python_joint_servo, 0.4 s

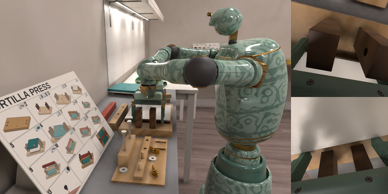R joints 111 -3 -101 77 -118 112 132, 495 34 49, 1 -20 -98, 100 0 1, 110. L joints 116 51 -106 110 -118 102 116, 491 254 48, -1 6 -100, 100 0 -1, 110. Torso joints 228. Base. Camera 391 1069 397, 13 -95 -29, -99 -13 -1
right.servo_j([1.945, -0.051, -1.770, 1.350, -2.067, 1.956, 2.304])
right.gripper.move(0.110)
left.servo_j([2.016, 0.894, -1.847, 1.927, -2.061, 1.784, 2.027])
left.gripper.move(0.110)
torso.move(0.228)
base.move(0.000, 0.000, 0.000)

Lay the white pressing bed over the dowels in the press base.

right.servo_j([1.952, -0.044, -1.761, 1.361, -2.057, 1.957, 2.291])
left.servo_j([2.028, 0.904, -1.840, 1.923, -2.047, 1.794, 2.014])
